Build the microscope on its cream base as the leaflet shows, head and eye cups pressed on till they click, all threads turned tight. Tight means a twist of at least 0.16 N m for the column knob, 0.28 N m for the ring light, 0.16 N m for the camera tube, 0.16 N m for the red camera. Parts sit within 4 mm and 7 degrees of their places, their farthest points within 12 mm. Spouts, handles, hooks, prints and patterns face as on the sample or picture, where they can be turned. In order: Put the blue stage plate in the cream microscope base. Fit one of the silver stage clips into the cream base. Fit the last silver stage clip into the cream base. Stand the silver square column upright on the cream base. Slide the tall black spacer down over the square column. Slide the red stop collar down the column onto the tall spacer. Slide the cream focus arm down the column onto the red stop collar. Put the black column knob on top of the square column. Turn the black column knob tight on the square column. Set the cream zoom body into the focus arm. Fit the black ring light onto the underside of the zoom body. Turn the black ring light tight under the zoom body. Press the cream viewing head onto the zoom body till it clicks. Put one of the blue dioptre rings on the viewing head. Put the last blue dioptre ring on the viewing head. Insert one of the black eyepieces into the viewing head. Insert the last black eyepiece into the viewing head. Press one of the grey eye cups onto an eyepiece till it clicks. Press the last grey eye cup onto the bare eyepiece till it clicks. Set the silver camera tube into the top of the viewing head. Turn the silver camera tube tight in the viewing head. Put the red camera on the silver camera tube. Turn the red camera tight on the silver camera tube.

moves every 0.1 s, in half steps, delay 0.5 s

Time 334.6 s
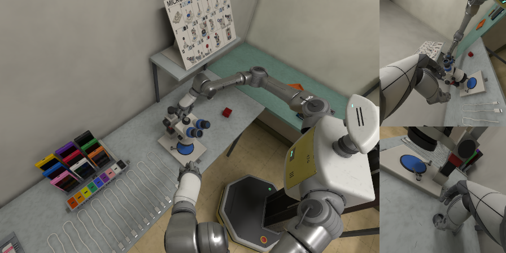C556 R506740427497600502421499438053t513516634i526585635m507585635r489544571e611693467 L504670304479584551464541416048t513481634i525417635m507417635r489456571e546698215

hold
hold
hold
R502498499
hold
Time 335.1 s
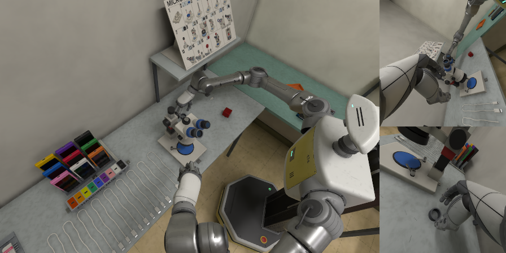C556 R504741432498600498419497441053t513516634i526585635m507585635r489544571e610694466 L504670303479584551464541416048t513481634i525417635m507417635r489456571e546698215

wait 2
R503504500
R503512500
R502522499
R502528499t500502500i500498500m500499500
R502530499t501506500i500495500m500495500
R502524499t501509500i500492500m500492500
R503514500t502510500i500490500m500490500
R503506500t502510500i500489500m500489500
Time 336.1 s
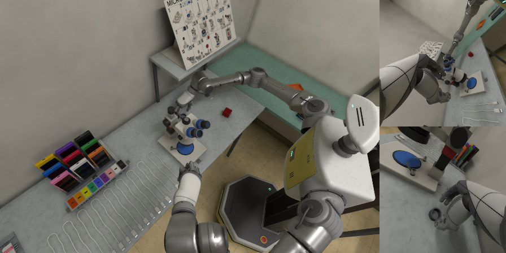C556 R504743432498600498420497441053t513516634i526585635m507585635r489544571e610694466 L504670303479584551464541416048t513481634i525417635m507417635r489456571e546698215

R503502500t500501500i500499500m500499500
Rt500508498i499498499m500498499r500500498
Rt501517495i499495498m500495497r500500497
Rt501519495i499492498m500493497r500500497
Rt501518495i499489498m500490497r500500497
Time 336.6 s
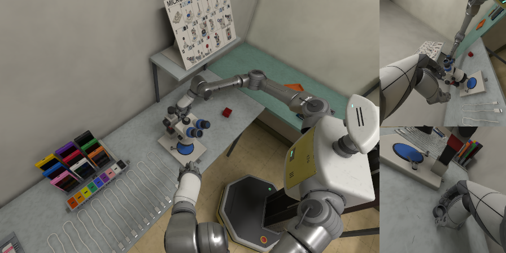C556 R503749432498600498419497441037t514525634i526577635m507578635r489544571e610698465 L504670303479584551464541416048t513481634i525417635m507417635r489456571e546698215

Rt501517496r500500497
Rt501517496r500500497
R503492500t501518495r500500497
R504484499t501518495m500492497r500501497
R508470494501498502500t501518495r500501497
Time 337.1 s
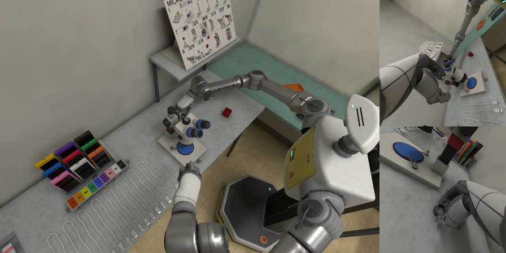C556 R504750432498600498419497441032t515528633i525576635m507575635r489544569e610698465 L504670303479584551464541416048t513481634i525417635m507417635r489456571e546698215

R515460486501496502500t501518495r500501497
R530458467503490500500t501518495r500501498
R546462449506484501500t501518495
R561468435510478503500t501518495r500502499
R566470426514474502500t501518495
